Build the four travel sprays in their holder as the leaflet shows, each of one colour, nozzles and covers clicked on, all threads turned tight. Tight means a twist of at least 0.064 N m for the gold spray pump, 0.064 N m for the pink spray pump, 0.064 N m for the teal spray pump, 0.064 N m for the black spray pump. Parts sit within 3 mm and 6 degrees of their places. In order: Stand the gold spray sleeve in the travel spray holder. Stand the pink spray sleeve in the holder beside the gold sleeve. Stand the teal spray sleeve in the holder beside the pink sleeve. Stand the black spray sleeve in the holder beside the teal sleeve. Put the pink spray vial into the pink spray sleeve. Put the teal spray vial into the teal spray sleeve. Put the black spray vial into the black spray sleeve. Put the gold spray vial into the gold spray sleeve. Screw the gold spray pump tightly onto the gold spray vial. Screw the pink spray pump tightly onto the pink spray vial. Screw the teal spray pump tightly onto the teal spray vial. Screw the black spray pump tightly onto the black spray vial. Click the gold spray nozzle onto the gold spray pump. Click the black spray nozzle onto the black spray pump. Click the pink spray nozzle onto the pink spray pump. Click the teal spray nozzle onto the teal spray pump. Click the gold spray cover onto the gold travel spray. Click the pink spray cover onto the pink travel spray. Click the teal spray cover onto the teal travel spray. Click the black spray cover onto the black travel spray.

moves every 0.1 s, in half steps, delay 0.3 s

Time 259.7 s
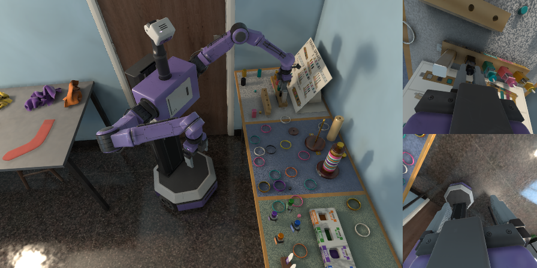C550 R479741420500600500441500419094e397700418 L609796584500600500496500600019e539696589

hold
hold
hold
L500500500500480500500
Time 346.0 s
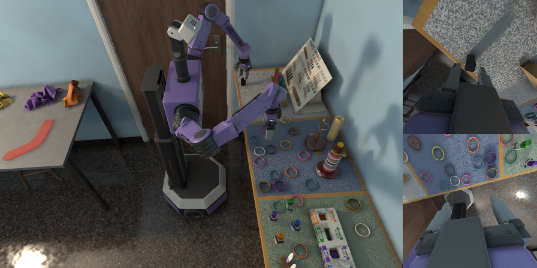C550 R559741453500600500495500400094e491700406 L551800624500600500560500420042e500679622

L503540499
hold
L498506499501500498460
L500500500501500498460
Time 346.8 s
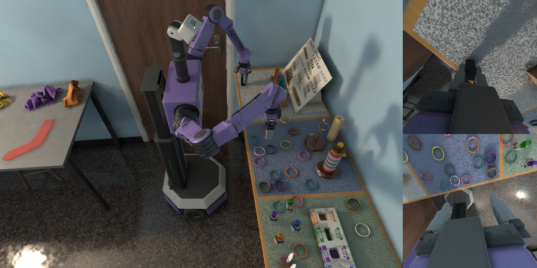C550 R559741453500600500495500400094e491700406 L552808624500600500559500420025e506683622

L512450493500504500500e470482499
L540414472500512500500e463474494
L570386451500522500500
L604368430500532500500
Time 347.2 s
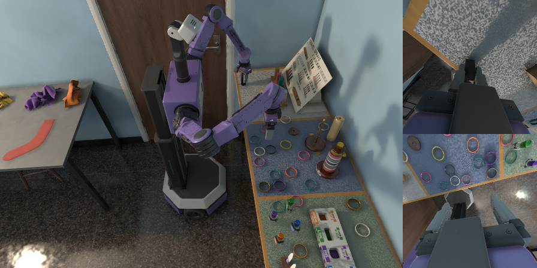C550 R559741453500600500495500400094e491700406 L553805623500600500559500419025e504682622

L625368413500538500500
L639394404500542500500
L643426400500544500500
L643462400498544499500
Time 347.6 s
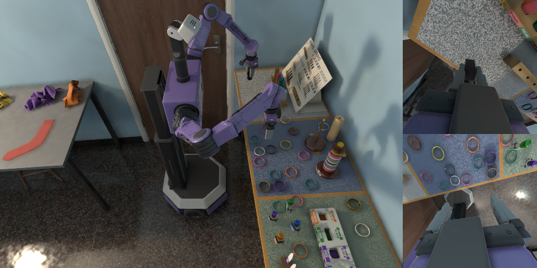C550 R559741453500600500495500400094e491700406 L567785614500600500546500411025e502678619

L643486400498544499500e606564449
L637498403498542499500e605576446
L625504413498540499500
L593506434499530497500
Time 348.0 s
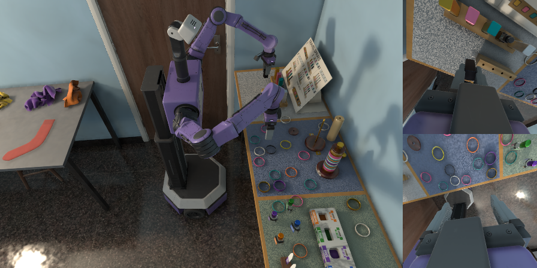C550 R559741453500600500495500400094e491700406 L590776597499600501522501402025e516684610

L563510457499520497500
L531516477
L512522493
L503520499
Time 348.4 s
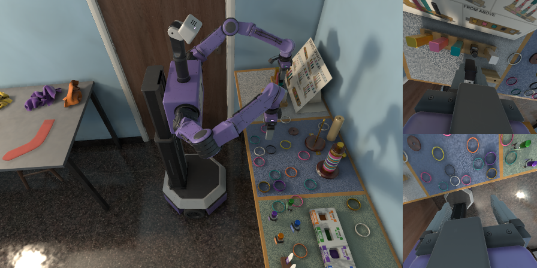C550 R560741453500600500495500400094e491700406 L607776586499600500504500400025e528694603

hold
hold
hold
hold
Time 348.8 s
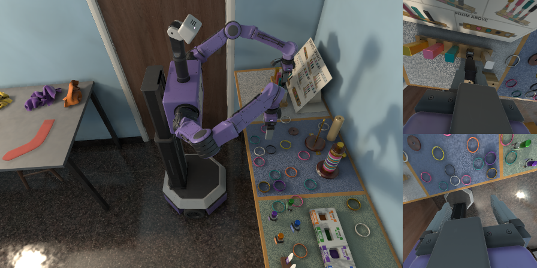C550 R559741453500600500495500400094e491700406 L609779584500600500502500400025e531697601

L502504501
L503512499497498501500
L503530499
L501548498
L500560500
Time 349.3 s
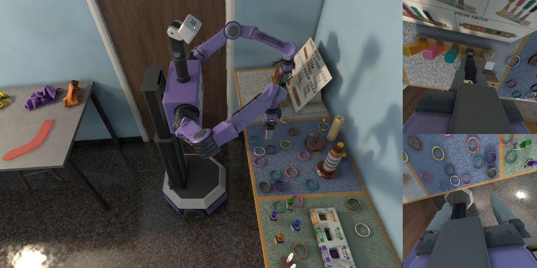C550 R559741453500600500495500400094e491700406 L609780584500600500502500400025e531698601

L500564500
L499556502
L500548500
L500540500
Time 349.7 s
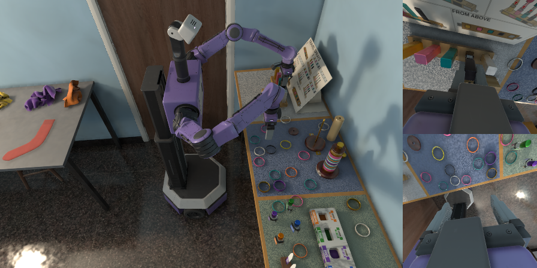C550 R559741453500600500495500400094e491700406 L609787584499600499503499400025e533701600

L500536500
L500530500
hold
hold
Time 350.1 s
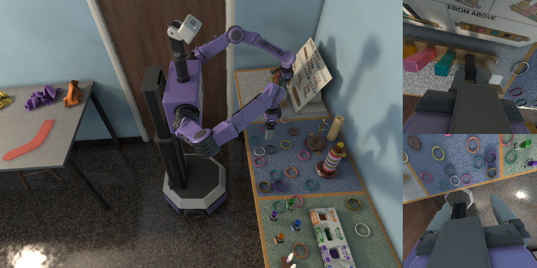C550 R559741453500600500495500400094e491700406 L609794584500600499503499400025e535704600

hold
hold
L500516500
L500504500499500502513
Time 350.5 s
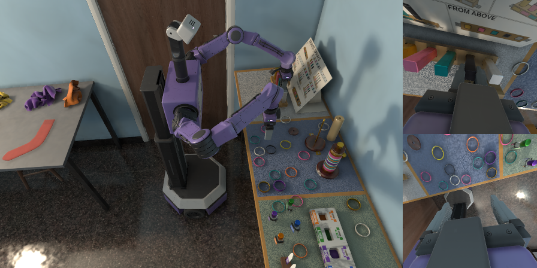C550 R558741453500600500495500400094e491700406 L609794584501600499503499400025e535705600

L500502500
hold
hold
L496490500
L500480500
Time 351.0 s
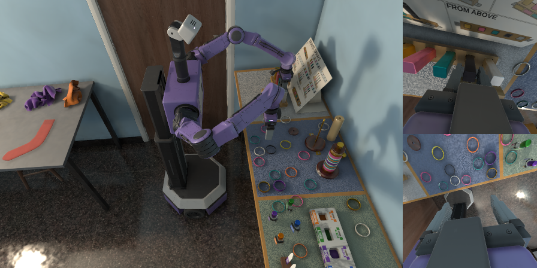C550 R560742453500600500495500400094e491700406 L610795584500600499503499400038e535705600

L502464501
L497434501
L487410500500500500540e472456513
L461404499500500500540
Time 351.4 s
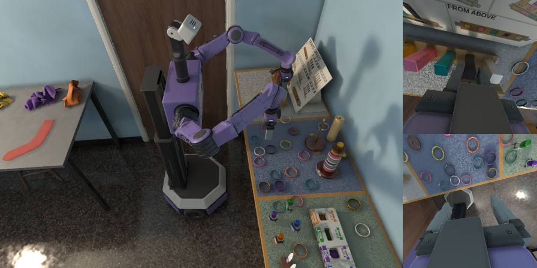C550 R559741453500600500495500400094e491700406 L609793584500600499503499400038e535704600

L434418500500500500540
L407446500502500501516
L393472498
L403490498
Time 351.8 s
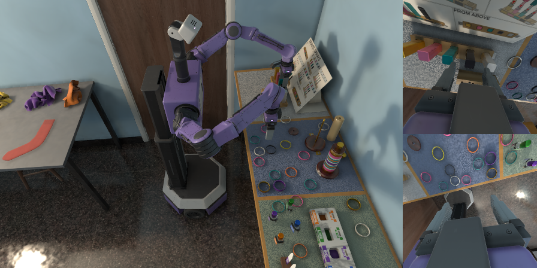C550 R559741453500600500495500400094e491700406 L606779584500600499503499400078e528694603

L428498499
L460502501
hold
L496502500
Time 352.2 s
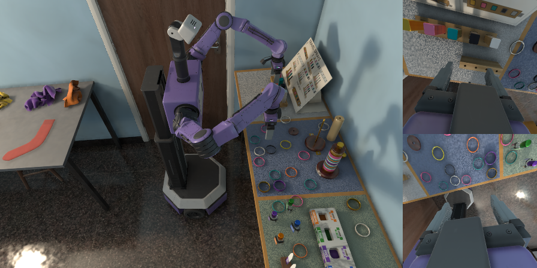C550 R559741453500600500495500400094e491700406 L592774584501600500503500400078e518684606

hold
hold
hold
hold
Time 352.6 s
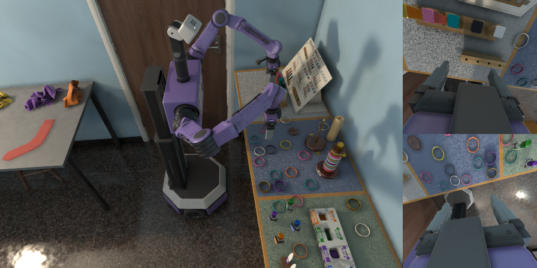C550 R559741453500600500495500400094e491700406 L587774584500600500503500400094e515682607

hold
hold
hold
hold
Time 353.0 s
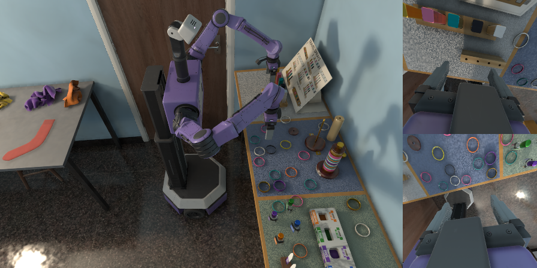C550 R559741453500600500495500400094e491700406 L587774584500600500503500400094e515682607

hold
hold
hold
hold
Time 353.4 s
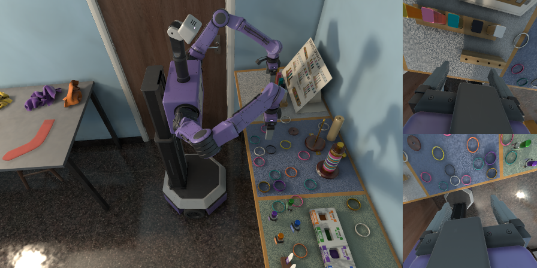C550 R559741453500600500495500400094e491700406 L587774584500600500503500400094e515682607

done
